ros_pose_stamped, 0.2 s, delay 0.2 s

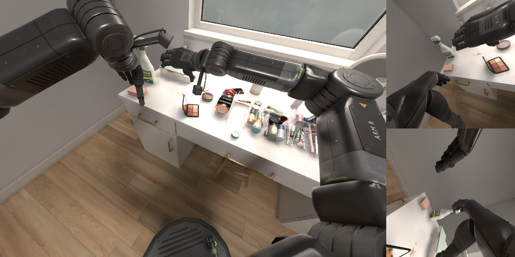R 679 -132 237, 68 -3 -74, 44 82 37, 96, tips 15 -18 119, 21 111 120, 4 115 120, -13 116 116, -28 113 96. L 558 19 250, 0 0 -100, -100 0 0, 96, tips 15 12 123, 21 -106 124, 4 -106 125, -13 -107 122, -28 -104 102. Camera 158 -26 506, 60 -22 -76, -29 -96 5
right_pose: {position: {x: 0.6787, y: -0.1321, z: 0.2368}, orientation: {x: 0.287, y: 0.887, z: 0.098, w: 0.349}}
right_gripper: {position: 0.0960}
right_thumb: {thumb_x: 0.0150, thumb_y: -0.0176, thumb_z: 0.1190}
right_index: {index_x: 0.0209, index_y: 0.1113, index_z: 0.1199}
right_middle: {middle_x: 0.0039, middle_y: 0.1148, middle_z: 0.1195}
right_ring: {ring_x: -0.0127, ring_y: 0.1161, ring_z: 0.1160}
right_little: {little_x: -0.0281, little_y: 0.1127, little_z: 0.0963}
left_pose: {position: {x: 0.5580, y: 0.0193, z: 0.2495}, orientation: {x: 0.708, y: -0.707, z: -0.001, w: 0.000}}
left_gripper: {position: 0.0960}
left_thumb: {thumb_x: 0.0151, thumb_y: 0.0120, thumb_z: 0.1231}
left_index: {index_x: 0.0211, index_y: -0.1057, index_z: 0.1242}
left_middle: {middle_x: 0.0040, middle_y: -0.1062, middle_z: 0.1253}
left_ring: {ring_x: -0.0125, ring_y: -0.1069, ring_z: 0.1215}
left_little: {little_x: -0.0281, little_y: -0.1044, little_z: 0.1022}

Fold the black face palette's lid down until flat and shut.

right_pose: {position: {x: 0.6912, y: -0.1612, z: 0.1733}, orientation: {x: 0.264, y: 0.922, z: 0.174, w: 0.221}}
right_thumb: {thumb_x: 0.0150, thumb_y: -0.0216, thumb_z: 0.1179}
right_index: {index_x: 0.0210, index_y: 0.1143, index_z: 0.1192}
right_middle: {middle_x: 0.0039, middle_y: 0.1159, middle_z: 0.1208}
right_ring: {ring_x: -0.0127, ring_y: 0.1160, ring_z: 0.1160}
right_little: {little_x: -0.0285, little_y: 0.1126, little_z: 0.0958}
left_pose: {position: {x: 0.5580, y: 0.0191, z: 0.2495}, orientation: {x: 0.708, y: -0.707, z: -0.001, w: 0.001}}
